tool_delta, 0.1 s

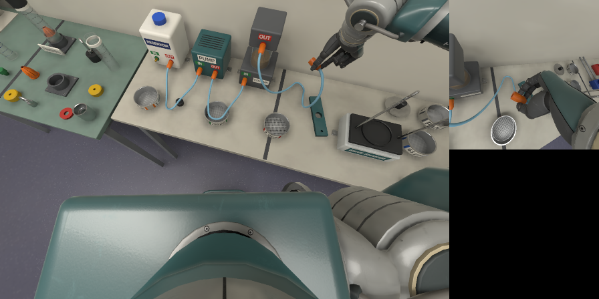R 280 390 395, -27 96 3, 81 21 55, 13, tips 15 30 124, 24 59 125, 6 58 125, -10 43 56, -22 42 51. Base. Camera 642, 0 95 31, 100 0 0

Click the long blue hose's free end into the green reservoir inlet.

R519477449503509503487t502522492i498489496m499489495r500501500l500500500 B500500500
